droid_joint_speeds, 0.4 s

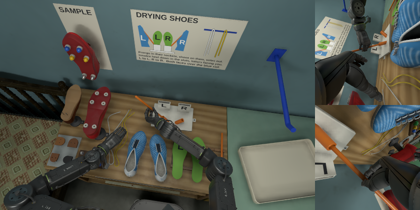R joints 61 10 -76 75 33 -31 -87, 652 114 918, 97 23 -12, -25 75 -61, 3, tips 11 29 104, 17 44 106, 1 44 104, -12 43 102, -24 40 92. L joints 22 83 -53 127 -13 -21 51, 474 274 901, 63 9 -77, -56 74 -37, 81, tips 13 10 103, 18 -89 104, 3 -89 105, -11 -90 102, -24 -88 86. Torso joints 709. Base. Camera 141 18 1953, 47 6 -88, 14 -99 1

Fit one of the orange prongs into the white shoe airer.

[-0.01, 0.01, -0.01, -0.01, 0.01, 0.03, -0.01, 1.00, 0.000, 0.000, 0.000, 0.001, -0.008, -0.007, 0.000, 0.000, 0.000, -0.001, 0.004, 0.003, 0.000, 0.000, 0.000, 0.02, -0.01, -0.01, 0.00, 0.04, -0.01, -0.04, 0.00, 0.000, 0.000, 0.000, 0.000, 0.000, 0.000, 0.000, 0.000, 0.000, 0.000, 0.000, 0.000, 0.000, 0.000, 0.000, -0.001, 0.000, 0.000, 0.000]
